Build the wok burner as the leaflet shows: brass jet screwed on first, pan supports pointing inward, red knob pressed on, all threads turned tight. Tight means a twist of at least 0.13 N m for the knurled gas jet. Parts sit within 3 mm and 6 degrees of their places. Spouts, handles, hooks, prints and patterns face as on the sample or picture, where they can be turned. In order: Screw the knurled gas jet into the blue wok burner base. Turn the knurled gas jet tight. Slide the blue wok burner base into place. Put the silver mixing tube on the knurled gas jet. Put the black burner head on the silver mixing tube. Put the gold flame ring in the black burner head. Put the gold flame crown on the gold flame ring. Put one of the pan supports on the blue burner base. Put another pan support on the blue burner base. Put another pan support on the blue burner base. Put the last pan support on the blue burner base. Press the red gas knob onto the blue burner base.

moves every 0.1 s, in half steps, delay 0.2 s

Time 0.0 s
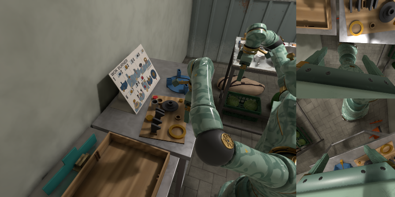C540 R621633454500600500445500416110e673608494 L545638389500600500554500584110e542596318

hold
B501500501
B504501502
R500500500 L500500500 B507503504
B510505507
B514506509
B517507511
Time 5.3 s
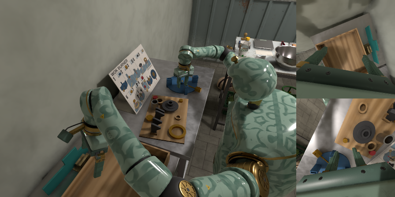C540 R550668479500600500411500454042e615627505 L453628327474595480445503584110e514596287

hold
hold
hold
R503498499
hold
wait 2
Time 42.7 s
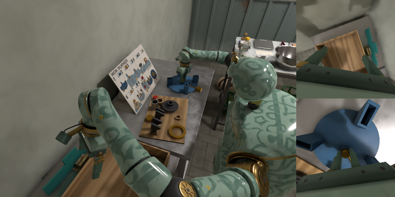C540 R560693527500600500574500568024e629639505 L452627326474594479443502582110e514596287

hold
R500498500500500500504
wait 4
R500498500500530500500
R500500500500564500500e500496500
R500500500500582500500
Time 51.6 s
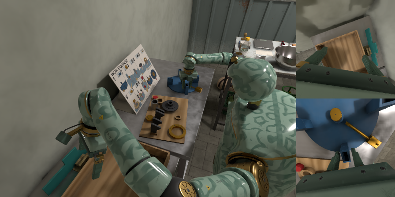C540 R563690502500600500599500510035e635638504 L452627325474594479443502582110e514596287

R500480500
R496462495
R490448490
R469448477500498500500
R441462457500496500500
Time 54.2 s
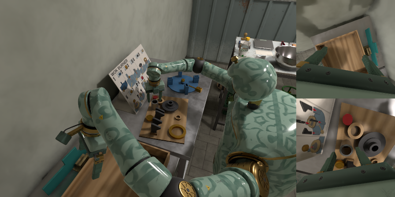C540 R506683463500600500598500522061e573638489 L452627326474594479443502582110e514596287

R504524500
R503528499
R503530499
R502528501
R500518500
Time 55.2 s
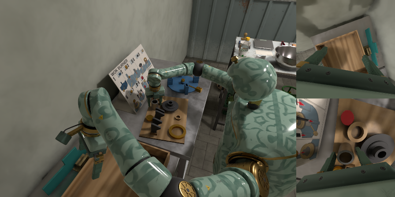C540 R507693463500600500598500522061e574643490 L452627326474594479443502582110e514596287

R501500498500500500460
R502500501498500499490
R502500501500500500490
R502500501500500500490
hold
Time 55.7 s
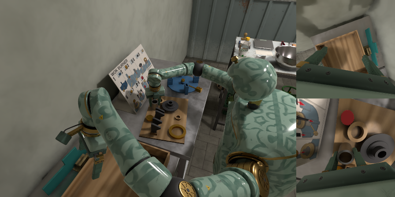C540 R507693463500600500598500522044e574643490 L452627326474594479443502582110e514596287

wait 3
R503494499
R504484502
R509470509
R518462521
R534460539
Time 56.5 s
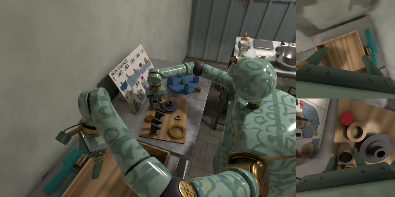C540 R507692463500600500598500522044e574643490 L452627326474594479443502582110e514596287

R548462554
R558468565
R560476569
R561482572
R561484572
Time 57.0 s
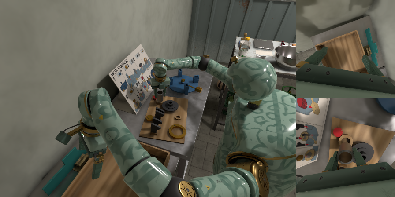C540 R515683473500600500598500522044e585637497 L452627326474594479443502582110e514596287

R563486573
R563488573
R563490573
R563492573
R563492573
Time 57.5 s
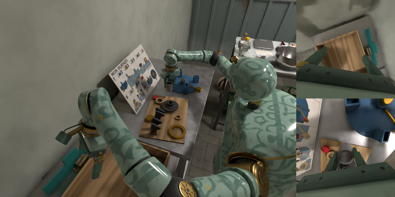C540 R532679492500600500598500522044e604635504 L452627326474594479443502582110e514596287

R563494573
R562496575
R561498572
R555506566
R549516556
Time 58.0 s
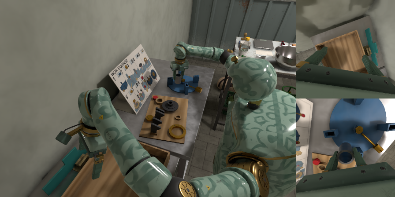C540 R550677514500600499598500522044e621634506 L452627326474594479443502582110e514596287

R533524536
R516526518502500501500
R504518505
R502506501
hold
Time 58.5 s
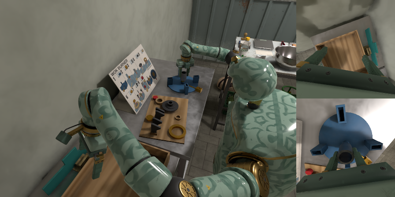C540 R561682527500600500598500522044e629635505 L452627326474594479443502582110e514596287

hold
hold
R499504497
R498508499
R500510500
R502510501
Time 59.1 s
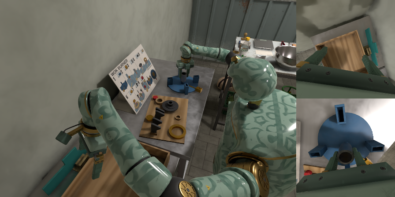C540 R561684527500600500598500522044e629636505 L452627326474594479443502582110e514596287

R503510499
R501512498
R500516500
R500520500
R500518500
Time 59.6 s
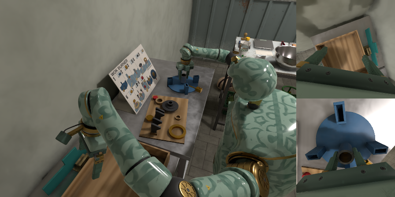C540 R561687527500600500598500522044e629637505 L452627326474594479443502582110e514596287

R501514498
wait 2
R500504500
hold
R502504501500500500514
R502502501
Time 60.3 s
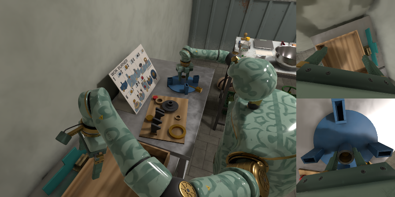C540 R561691527500600500598500522044e629638505 L452627326474594479443502582110e514596287

R500496500
R501480498
R501468498
R498454492
R492444477
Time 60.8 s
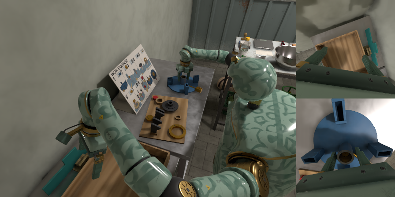C540 R561690527500600500598500522058e629637505 L452627326474594479443502582110e514596287

R477454446
R464470419500500500497
R457484404
R456494401
R457498399
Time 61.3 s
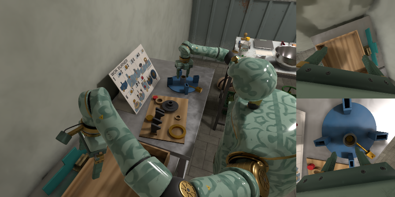C540 R557679519500600500598500522058e626635505 L452627326474594479443502582110e514596287

R457502399
R456504401
R456506401e433502493
R458508402e431500490
R459512403
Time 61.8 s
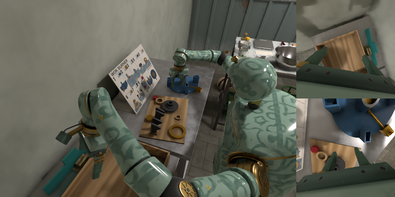C540 R545678492500600501598500522055e613636505 L452627326474594479443502582110e514596287

R463518414
R468522428
R479524455
R490526476
R498518492
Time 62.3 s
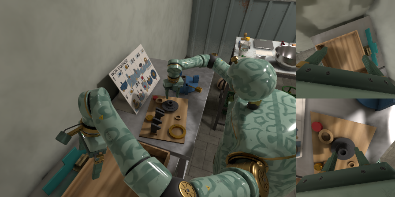C540 R533682466500600500598500522055e595638501 L452627326474594479443502582110e514596287

hold
hold
hold
R502500501
hold
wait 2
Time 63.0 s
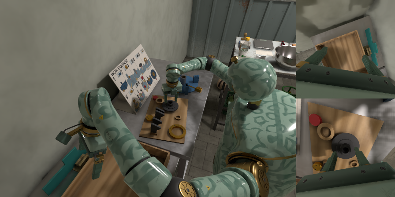C540 R532686463500600500598500522055e593640501 L452627326474594479443502582110e514596287

R500508500
R498516499
R498524499
R500526500
R503520499500502500500
R503510499
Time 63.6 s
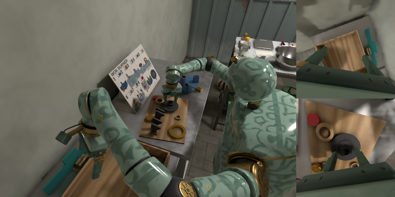C540 R531689463500600500598500522055e593642500 L452627326474594479443502582110e514596287

R500504500
hold
hold
R501498498500500500460
R501500498500500500460
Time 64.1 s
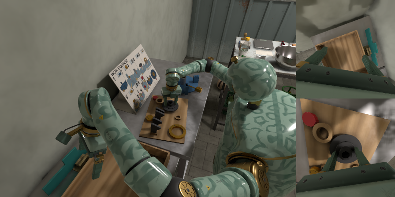C540 R531693463500600500598500521055e593644500 L452627326474594479443502582110e514596287

R500500500500500500460
R502500501500500500490
R502500501500500500490
R502500501500500500490
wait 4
R502492501
R502484501
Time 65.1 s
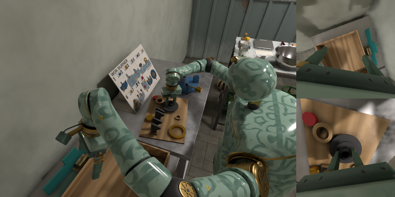C540 R531692463500600500598500521035e593644500 L452627325474594479443502582110e514596287

R503468506
R508456514
R519450536
R529454559
R535460574
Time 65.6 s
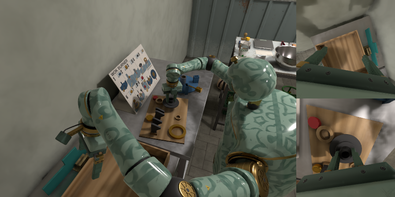C540 R533686466500600500598500521035e594641501 L452627326474594479443502582110e514596287

R537464579
R538468582
R539472583
R539474583
R539474583
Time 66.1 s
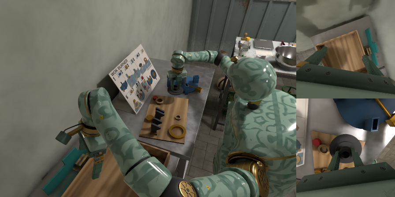C540 R542676486500600499598500521035e609635505 L452627326474594479443502582110e514596287

R539476583
R538478585
R540480585
R541484584
R537490579
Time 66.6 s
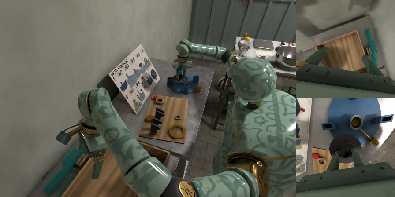C540 R552671509500600499598500521035e622633505 L452627326474594479443502582110e514596287

R533498570
R522510548
R513518527
R504514509
hold
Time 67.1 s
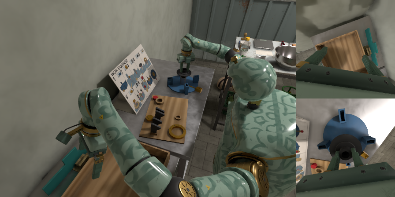C540 R561671526500600499598500521035e627632505 L452627326474594479443502582110e514596287

R501498498
hold
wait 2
R499502497
R499506497
R498508499
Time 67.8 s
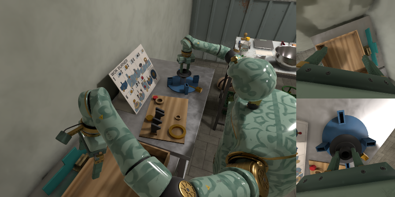C540 R561673527500600500598500521035e628633505 L452627326474594479443502582110e514596287

R500506500502500501500
R501508498
R501510498
R501510498
R503508499
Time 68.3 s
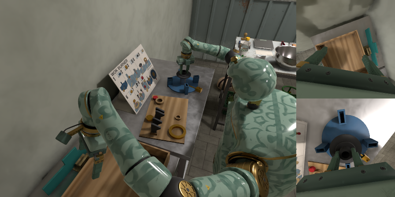C540 R560676527500600500598500521035e628634505 L452627326474594479443502582110e514596287

R503508499
R501508498
R501506498
hold
hold
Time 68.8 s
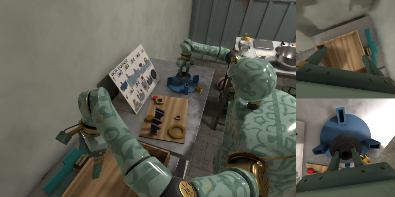C540 R561679527500600500598500521035e629635505 L452627326474594479443502582110e514596287

R500502500
R500504500500500500515
R500500500
R500494500
R502482501
R502470496500498500500
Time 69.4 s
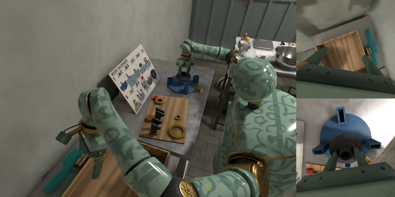C540 R561679527500600500598500521050e628635505 L452627326474594479443502582110e514596287

R499460481500490500500
R493456462500480500500
R488466434500472500500
R485482414500466500511
R483496406500464500500
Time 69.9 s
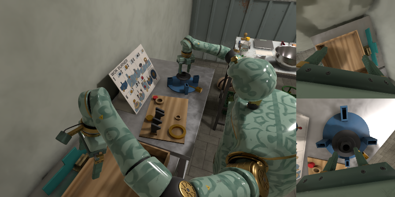C540 R560673524500600500597500526050e628633505 L452627326474594479443502582110e514596287

R482504404500464500519
R482508404498464499500
R482512404498464499512e474496502
R480514403498464499500e463494501
R482516404498464499511
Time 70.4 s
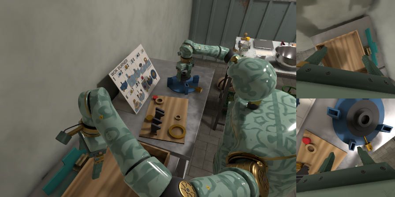C540 R555670499500600501582500557071e625633505 L452627326474594479443502582110e514596287

R481516405500464500500
R481518405499466502511
R482518404497464501500
R484520405498464499505
R481520405498464499500
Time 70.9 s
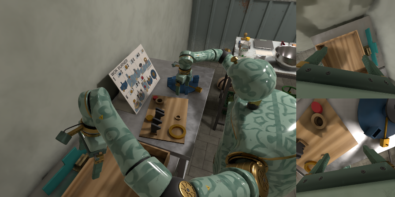C540 R550674476500600501561499579105e613632505 L452627326474594479443502582110e514596287

R481520405498464499500
R481522405499464502500
R483522406499464502500
R483522406498466499500
R483524406498466499500
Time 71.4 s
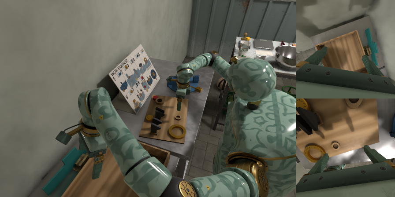C540 R545680448500600501528499596110e593634501 L452627326474594479443502582110e514596287

R482526408499464502500
R482528411499464502500
R484530416497468501500
R485532426498472499500
R490530451500478500500
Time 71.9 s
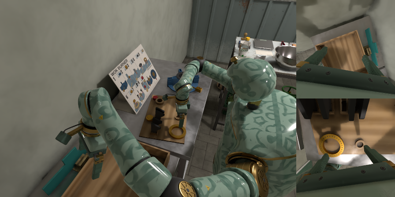C540 R540687424500600501496499600110e571637488 L452627326474594479443502582110e514596287

R495526475499486502500
R499518490
hold
R500500500500500500500
hold
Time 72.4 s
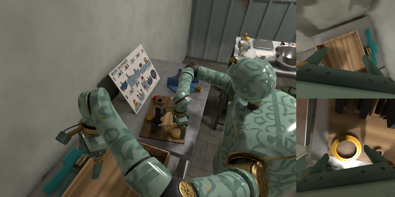C540 R537694412500600500479500598110e562640480 L452627326474594479443502582110e514596287

hold
R501508503
R499518506
R500522504
R502518501
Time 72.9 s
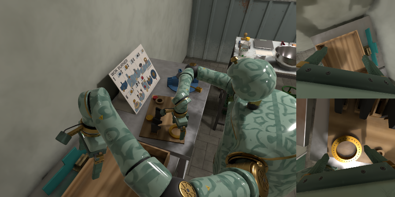C540 R537695413500600500479500598110e562641480 L452627326474594479443502582110e514596287

R503514499
R500508500
R500504500
hold
hold
